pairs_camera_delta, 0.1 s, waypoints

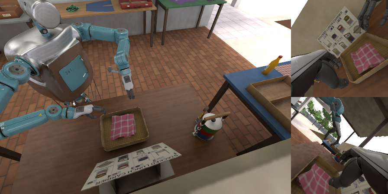R -275 106 775, 51 45 73, 83 -46 -30, 60, tips 15 9 124, 21 84 126, 4 85 125. L -103 -20 846, 6 59 80, -38 -73 57, 45, tips 15 -17 124, 21 -77 125, 4 -77 125. Base. Camera 1664, 1 -62 -79

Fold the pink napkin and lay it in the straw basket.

R: position x=+0 y=+0 z=-1 rotation rx=+0.0 ry=-0.7 rz=-0.1 grip=-1 thumb thumb_x=+0 thumb_y=+0 thumb_z=+0 index index_x=+0 index_y=+0 index_z=+0 middle middle_x=+0 middle_y=+0 middle_z=+0 | L: position x=+1 y=-2 z=-1 rotation rx=+0.1 ry=+0.0 rz=+0.1 thumb thumb_x=+0 thumb_y=+0 thumb_z=+0 index index_x=+0 index_y=+0 index_z=+1 middle middle_x=+0 middle_y=+0 middle_z=+0 | base forward=+0 left=+0 turn_left=+0.0
